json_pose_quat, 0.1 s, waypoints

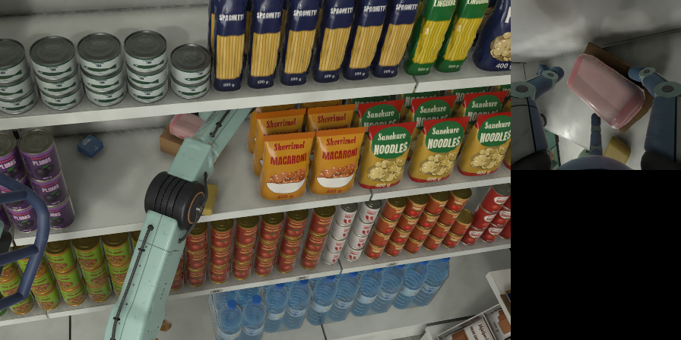R 586 -242 1104, 40 44 -81, -50 -63 -59, 104, tips 0 -59 147, 52 30 147, -52 30 147. Camera -486 -88 2234, 61 -19 -77, -21 -97 8
{"arm": {"position": [0.586, -0.242, 1.104], "rotation": [0.288, -0.895, 0.317, -0.121], "gripper": 0.104, "thumb": [0.000, -0.059, 0.147], "index": [0.052, 0.030, 0.147], "middle": [-0.052, 0.030, 0.147]}}

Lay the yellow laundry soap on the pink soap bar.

{"arm": {"position": [0.574, -0.250, 1.114], "rotation": [0.305, -0.896, 0.287, -0.150], "middle": [-0.053, 0.031, 0.146]}}
